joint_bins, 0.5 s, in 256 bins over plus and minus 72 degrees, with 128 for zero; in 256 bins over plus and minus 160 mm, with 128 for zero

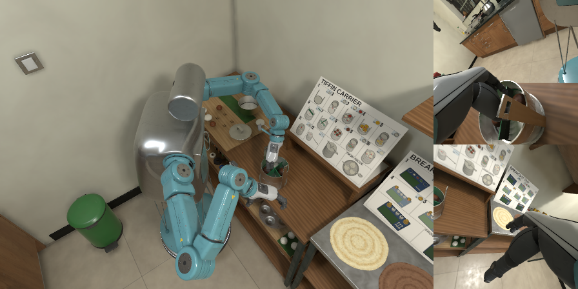R joints 63 74 -15 140 80 -102 53, 401 -313 1052, 0 0 -100, 100 0 0, 96, tips 15 -12 123, 21 106 124, 4 106 125. L joints 92 25 -92 95 104 -56 -38, 453 0 854, -3 3 -100, 19 98 3, 21, tips 14 -22 125, 15 -73 126, 6 -43 69. Torso joints 228. Base. Camera 325 -802 1947, -9 65 -75, 100 4 -9

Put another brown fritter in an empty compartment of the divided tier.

128 128 128 128 128 128 128 255 128 128 128 128 128 128 128 128 128 127 128 129 124 129 132 120 55 128 128 128 129 129 128 128 128 130 129 128 128 128
